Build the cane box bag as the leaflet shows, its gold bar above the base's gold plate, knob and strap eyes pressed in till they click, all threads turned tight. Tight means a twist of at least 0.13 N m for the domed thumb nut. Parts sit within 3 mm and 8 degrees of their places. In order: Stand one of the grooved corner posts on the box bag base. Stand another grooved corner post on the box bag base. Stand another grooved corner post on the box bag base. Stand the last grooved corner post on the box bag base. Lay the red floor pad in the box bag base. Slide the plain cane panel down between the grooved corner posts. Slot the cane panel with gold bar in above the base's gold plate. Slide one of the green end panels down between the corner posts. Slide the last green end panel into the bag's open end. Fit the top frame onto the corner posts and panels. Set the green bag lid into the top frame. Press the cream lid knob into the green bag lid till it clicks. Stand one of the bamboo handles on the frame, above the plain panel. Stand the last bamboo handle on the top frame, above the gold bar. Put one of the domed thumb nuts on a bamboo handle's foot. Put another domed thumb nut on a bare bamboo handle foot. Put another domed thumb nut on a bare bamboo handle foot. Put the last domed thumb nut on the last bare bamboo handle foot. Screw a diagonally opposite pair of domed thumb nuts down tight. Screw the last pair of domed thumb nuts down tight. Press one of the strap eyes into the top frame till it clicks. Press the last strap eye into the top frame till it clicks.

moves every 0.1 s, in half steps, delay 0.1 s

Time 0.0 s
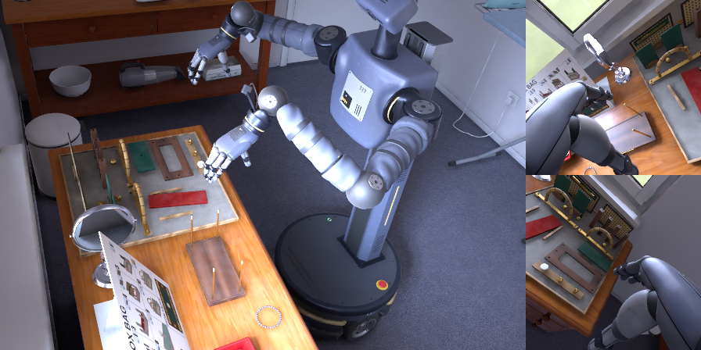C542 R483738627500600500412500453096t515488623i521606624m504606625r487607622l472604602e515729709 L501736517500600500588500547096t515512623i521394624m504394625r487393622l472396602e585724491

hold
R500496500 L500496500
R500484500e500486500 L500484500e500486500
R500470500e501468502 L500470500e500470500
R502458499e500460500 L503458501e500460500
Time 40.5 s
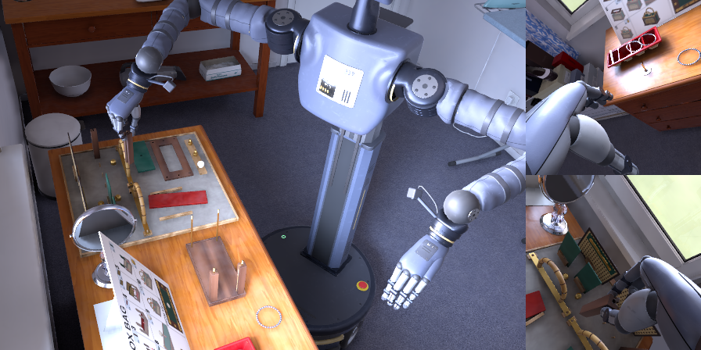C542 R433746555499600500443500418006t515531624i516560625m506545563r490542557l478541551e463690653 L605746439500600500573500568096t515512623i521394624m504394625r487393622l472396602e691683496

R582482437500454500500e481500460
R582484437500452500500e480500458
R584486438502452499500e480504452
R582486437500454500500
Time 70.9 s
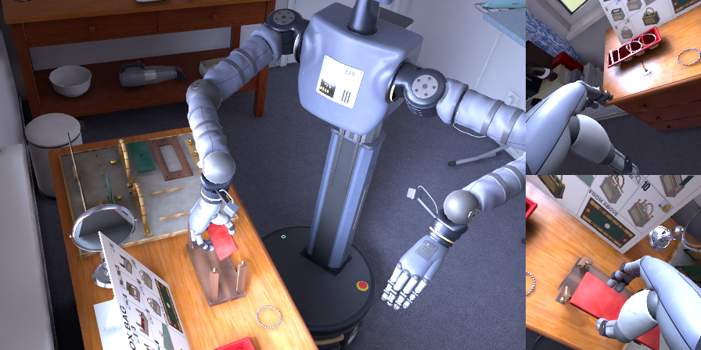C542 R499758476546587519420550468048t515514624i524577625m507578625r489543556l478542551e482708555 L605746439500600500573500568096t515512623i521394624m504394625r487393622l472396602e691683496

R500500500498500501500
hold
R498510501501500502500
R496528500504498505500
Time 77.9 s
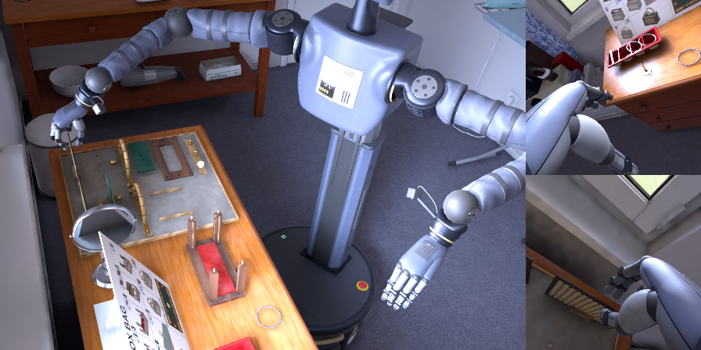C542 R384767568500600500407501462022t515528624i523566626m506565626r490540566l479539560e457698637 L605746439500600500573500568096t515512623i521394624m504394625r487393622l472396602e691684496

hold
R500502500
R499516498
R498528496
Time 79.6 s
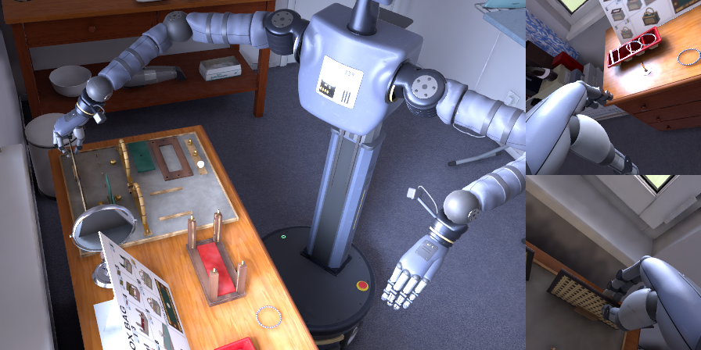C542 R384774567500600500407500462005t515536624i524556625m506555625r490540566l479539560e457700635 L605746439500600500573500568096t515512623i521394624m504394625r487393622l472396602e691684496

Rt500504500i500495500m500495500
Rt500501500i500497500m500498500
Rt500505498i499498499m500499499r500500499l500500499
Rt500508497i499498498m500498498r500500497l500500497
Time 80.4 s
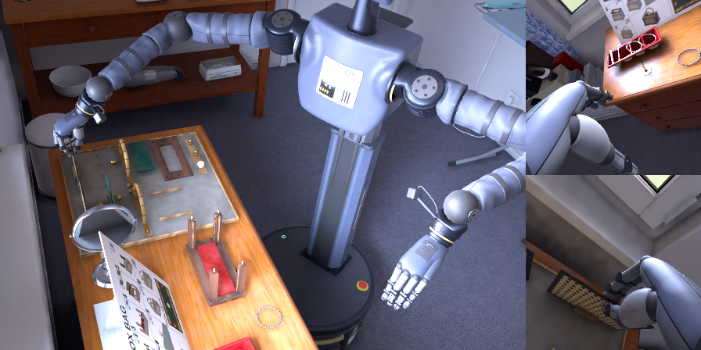C542 R384774567500600500407500462000t515538624i523553626m507553625r490540562l479539556e457700635 L605746439500600500573500568096t515512623i521394624m504394625r487393622l472396602e691684496

R500494500r500500497l500500498
R500476500
R500454500r500501498l500501498
R506426499
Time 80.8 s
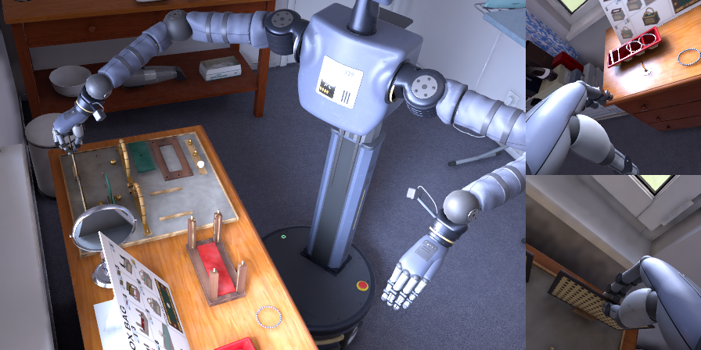C542 R384769567500600500407500462000t515538624i523553626m507553625r490540559l479540553e457699636 L605746439500600500573500568096t515512623i521394624m504394625r487393622l472396602e691684496

R516406497
R533404495r500501499l500501499
R549410488
R567424478
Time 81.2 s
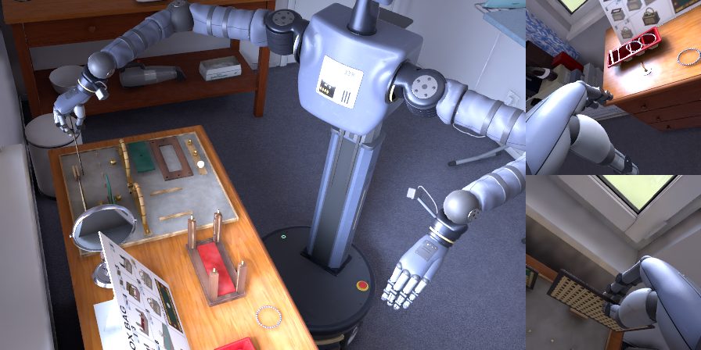C542 R390749566500600500407500462000t516538624i523553626m507553625r490541558l478541552e458693642 L605746439500600500573500568096t515512623i521394624m504394625r487393622l472396602e691684496

R579438471
R587452460502500499500e500482504
R591466454
R593476447
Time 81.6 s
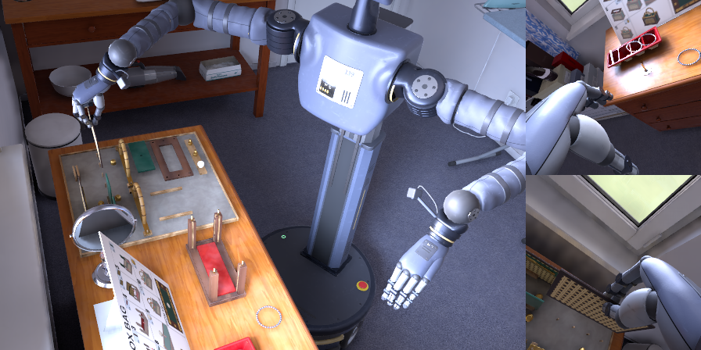C542 R409738558499600501407500463000t516538624i523553626m507553625r490541557l478541552e459690644 L605746439500600500573500568096t515512623i521394624m504394625r487393622l472396602e691684496

R592484441502498499500
R589488438
R588492436502500499500
R586496433
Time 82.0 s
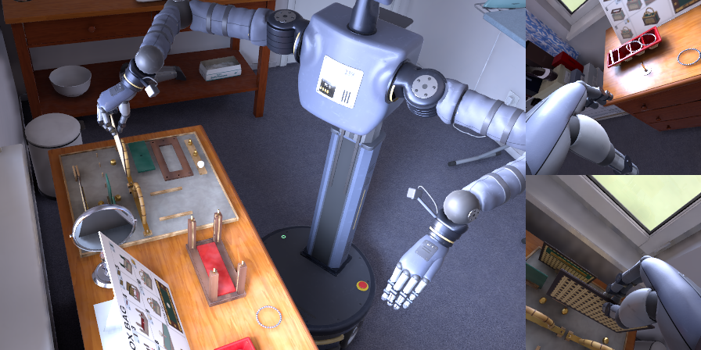C542 R428735545499600502407500462000t516538624i523553626m507553625r490541557l478541552e456691635 L605746439500600500573500568096t515512623i521394624m504394625r488393622l472396602e691684496

R583498430502500499500
R582502428e489506418
R580504427e494502409
R576504424502500499500e499504405
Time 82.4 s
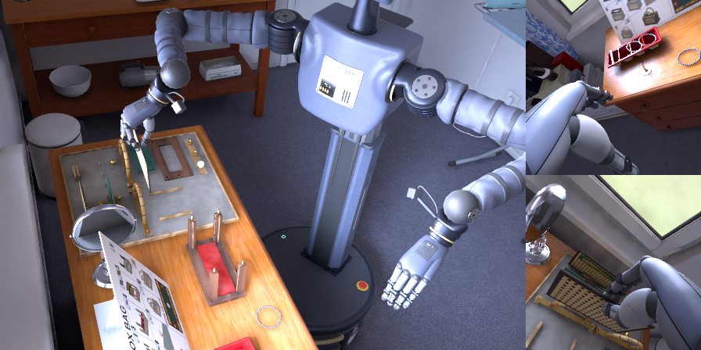C542 R446735529499600502407500462000t516538624i523553626m507553625r490541557l478541552e453693617 L605746439500600500573500568096t515512623i521394624m504394625r487393622l472396602e691683496

R576506424e505506400
R574506423e512510401
R572508419501500502500e520510398
R569510418e526504398
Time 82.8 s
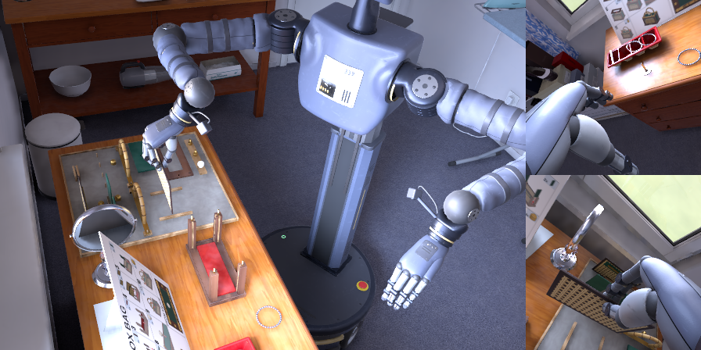C542 R462737512499600503407500462000t516538624i523553626m507553625r490541557l478541552e456694595 L605746439500600500573500568096t515512623i521394624m504394625r487393622l472396602e691683496

R569510418
R567510417
R564512416502498499500
R560514416
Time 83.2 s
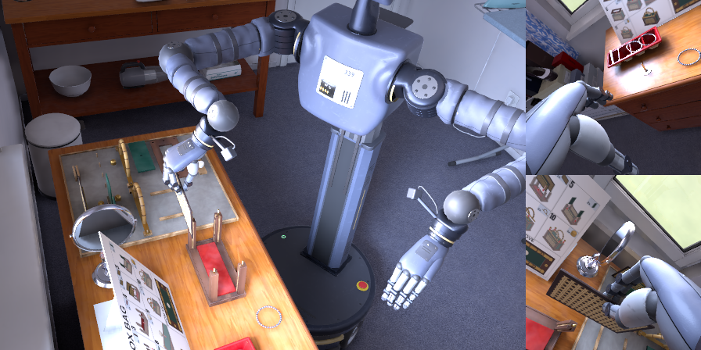C542 R477739494499600505407501462000t516538624i523553626m507553625r490541557l478541552e464696574 L605746439500600500573500568096t515512623i521394624m504394625r487393622l472396602e691684496

R556514422500500500500e555502420
R541514439e546498439
R526510459
R512506482
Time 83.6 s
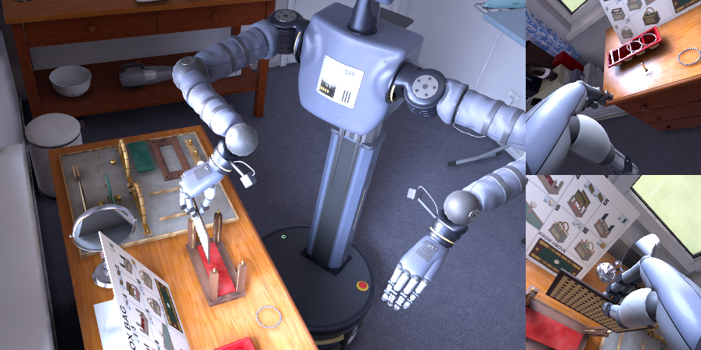C542 R486742480499600505407501462000t516538624i523553626m507553625r490541557l478541552e474696560 L605746439500600500573500568096t515512623i521394624m504394625r487393622l472396602e691684496

hold
R498500501498500501500
hold
R502500499
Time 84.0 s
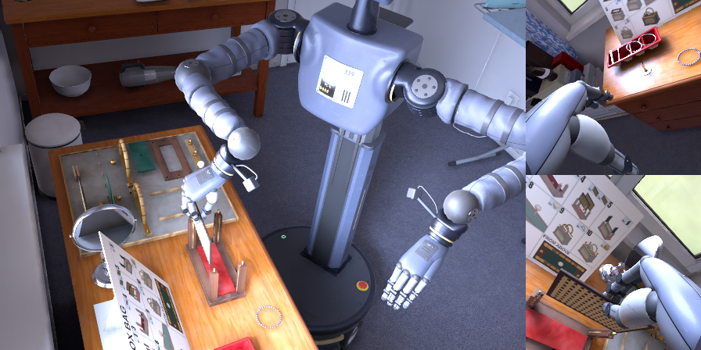C542 R486743479499600504407500462000t516538624i523553626m507553625r490541557l478541552e475697559 L605746439500600500573500568096t515512623i521394624m504394625r487393622l472396602e691684496

R507502501497498503500
R512506503494498507500
R511506504
R507504501497500503500
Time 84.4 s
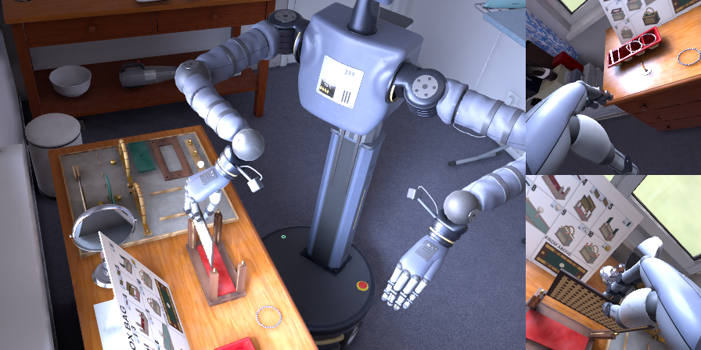C542 R488744479496600502408497462000t516538624i523553626m507553625r490541557l478541552e475698560 L605746439500600500573500568096t515512623i521394624m504394625r487393622l472396602e691684496

R504502500
R503502501498498501500
R500502500
R498504501500500500500
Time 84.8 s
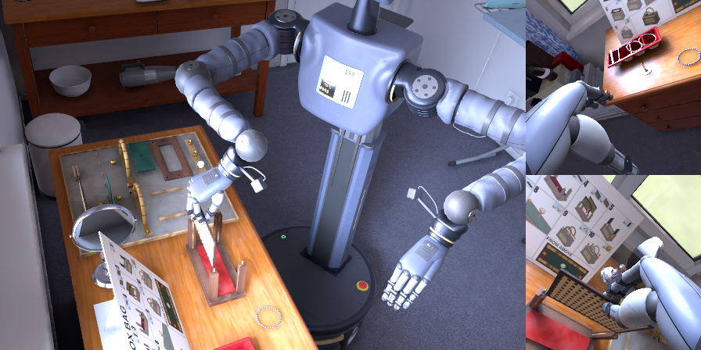C542 R489744479494600500408495461000t516538624i523553626m507553625r490541557l478541552e475698560 L605746439500600500573500568096t515512623i521394624m504394625r487393622l472396602e691684496

R500504500
R500506500
R500506500
R500506500
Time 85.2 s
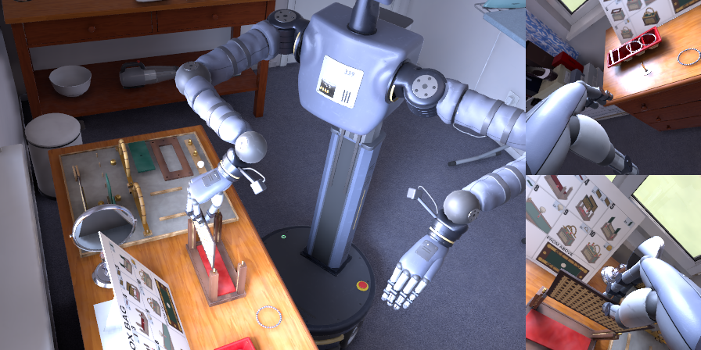C542 R489746479494600501408495461000t516538624i523553626m507553625r490541557l478541552e475699560 L605746439500600500573500568096t515512623i521394624m504394625r487393622l472396602e691684496

hold
hold
hold
hold
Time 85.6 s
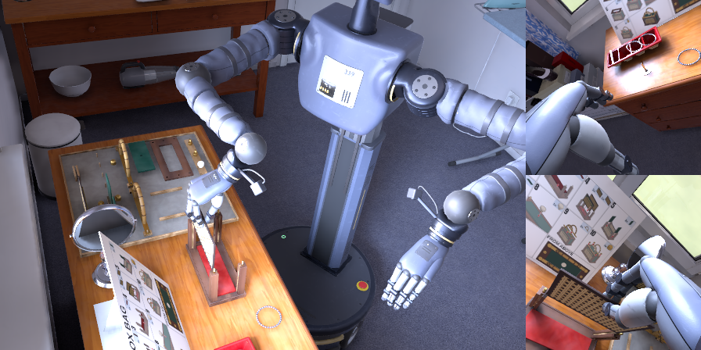C542 R489746479494600501408495461000t516538624i523553626m507553625r490541557l478541552e475699560 L605746439500600500573500568096t515512623i521394624m504394625r487393622l472396602e691683496

R502500499
R502500499498500501500
hold
R499502503
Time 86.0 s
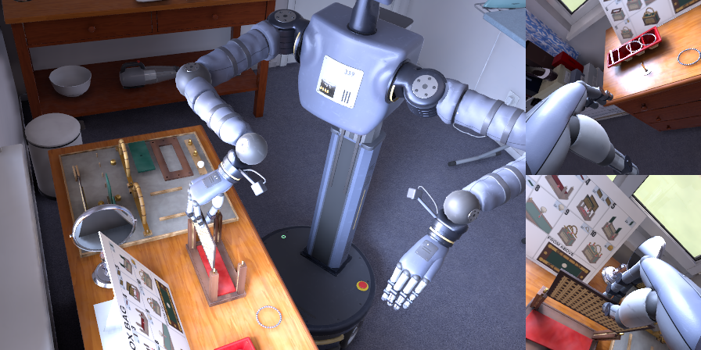C542 R489746479494600500408495461000t516538624i523553626m507553625r490541557l478541552e475699560 L605746439500600500573500568096t515512623i521394624m504394625r487393622l472396602e691683496

R497504503
R497504503497500499500
R500504504
R500502504497500499500
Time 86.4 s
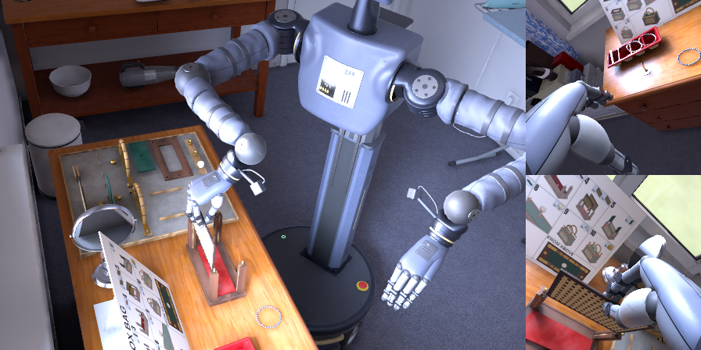C542 R489747479495600499408495461000t516538624i523553626m507553625r490541557l478541552e474700561 L605746439500600500573500568096t515512623i521394624m504394625r487393622l472396602e691684496

hold
hold
hold
R499520503497500499500
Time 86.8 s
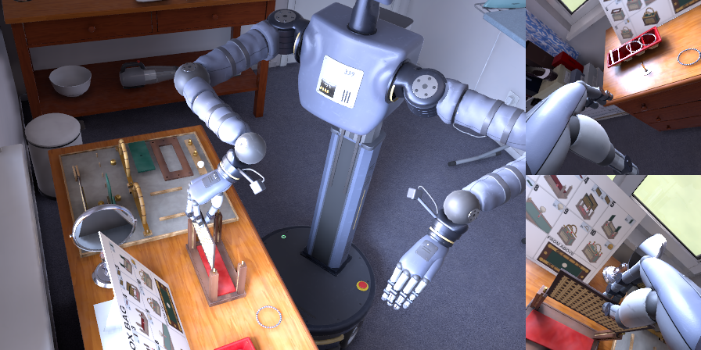C542 R489747480495600498408494461000t516538624i523553626m507553625r490541557l478541552e474700561 L605746439500600500573500568096t515512623i521394624m504394625r487393622l472396602e691684496

R498542505495500498500
R497560503
R500568500e507528501
R502572499e509528501
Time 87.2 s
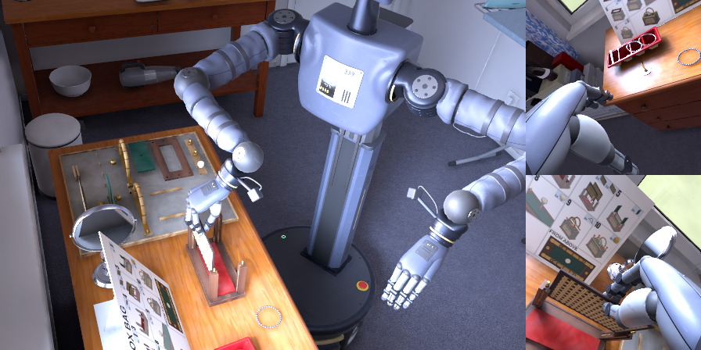C542 R488759480496600496408495461000t516538624i523553626m507553625r490541557l478541552e474706563 L605746439500600500573500568096t515512623i521394624m504394625r487393622l472396602e691683496

R502568499e510532502
R501560502e509528501
R501546502
R500524500
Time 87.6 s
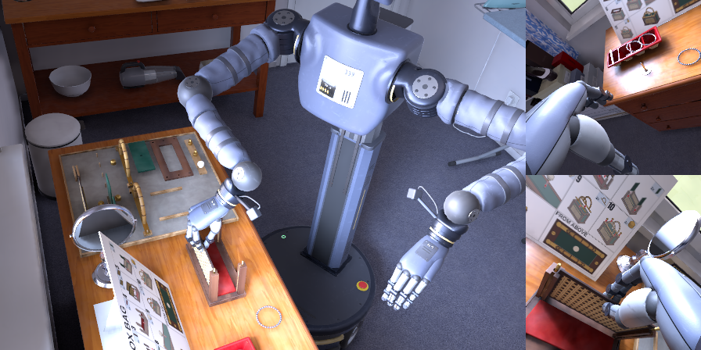C542 R488772480496600496408494461000t516538624i523553626m507553625r490541557l478541552e476712563 L605746439500600500573500568096t515512623i521394624m504394625r487393622l472396602e691684496

R500508500
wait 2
Rt501503499i500498499m499498499
Rt500499500i500499500m500499500
Rt500499500i500502500m500502500
Rt500498500i500503500m501503500
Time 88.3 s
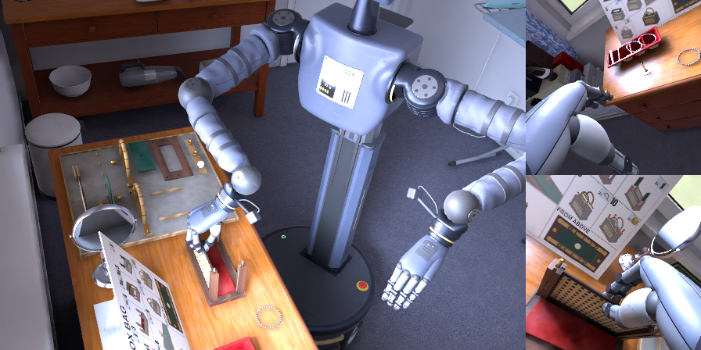C542 R488773480496600496408494461001t515537624i524553626m507553625r490541557l478541552e476713563 L605746439500600500573500568096t515512623i521394624m504394625r487393622l472396602e691684496

Rt500497500i500505500m500505500
Rt500492500i500510500m500509500r500500502l500500502
Ri500510500m500509500r500498503l501498503
Rr500499506l500499503
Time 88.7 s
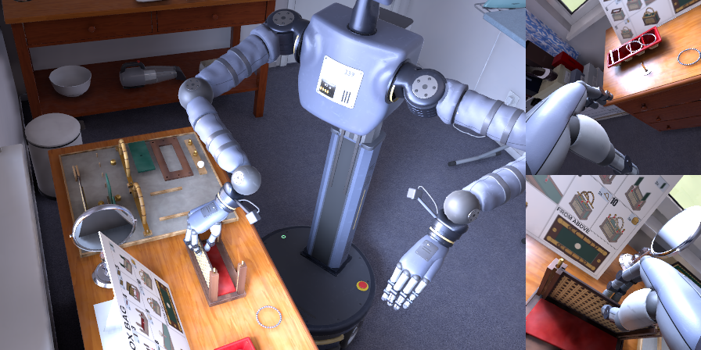C542 R488773480496600496408494461015t515531624i523561626m507561625r490541559l478541553e476713563 L605746439500600500573500568096t515512623i521394624m504394625r487393622l472396602e691684496

Rm500503500
Rm499501500l500500502
R500484500r500500502
R500454500r500500502l500500502
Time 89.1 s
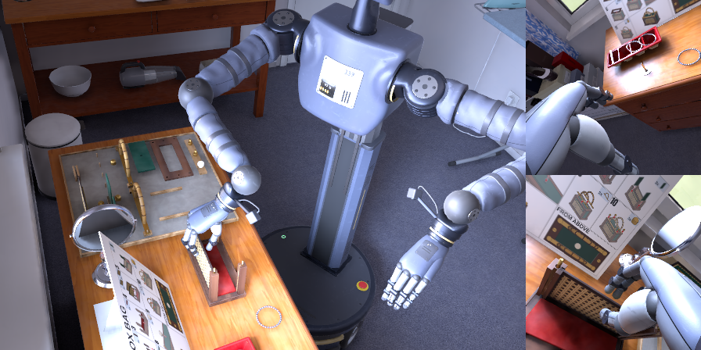C542 R488773480496600496408495461022t515528624i523566626m506565625r490540564l478540556e476712563 L605746439500600500573500568096t515512623i521394624m504394625r487393622l472396602e691684496

R495438513i500499500l500500502
R487442536
R471456558502500499500e457474547
R457470577l501500501e448478568
